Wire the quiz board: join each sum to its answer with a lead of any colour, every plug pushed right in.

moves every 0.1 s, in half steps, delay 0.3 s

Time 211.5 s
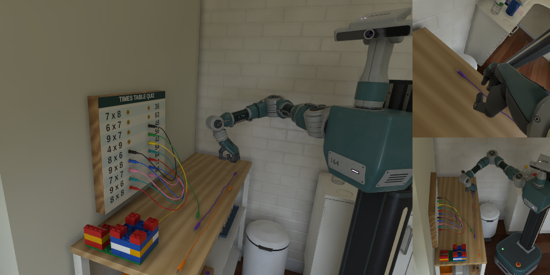C515 R535605530489597521598514485010t517529606i518565608m506543574r490540566l478539560e588532541

R507544503500518488500
R502522499
R501506497
hold
hold
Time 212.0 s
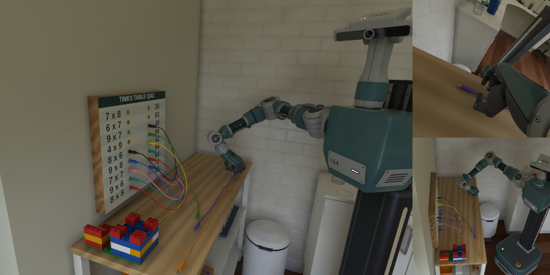C515 R544621536509597522593500463010t517529606i518565608m506543574r490540566l478539560e584534540

R511508522
R517516541
R516520535
R508518514
R501518502
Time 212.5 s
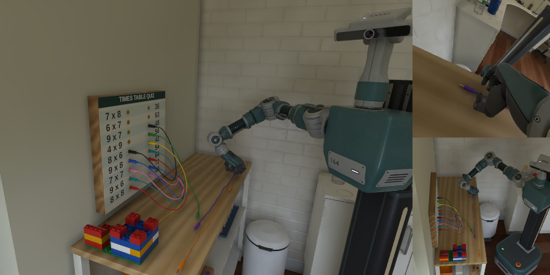C515 R545622539509597522593500463010t517529606i518565608m506543574r490540566l478539560e584535540

R502516499
R502510499
hold
hold
Rt500502500i500497500
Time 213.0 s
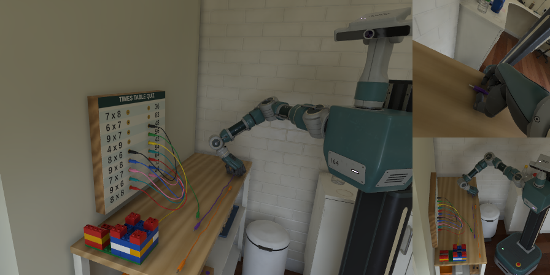C515 R547627543509597522593500463010t517529606i518565608m506543574r490540566l478539560e583535540

Rt500505500i500495500
hold
Ri500495500
Ri500495500
Rt500501500i500495500
Rt500502500i500499500
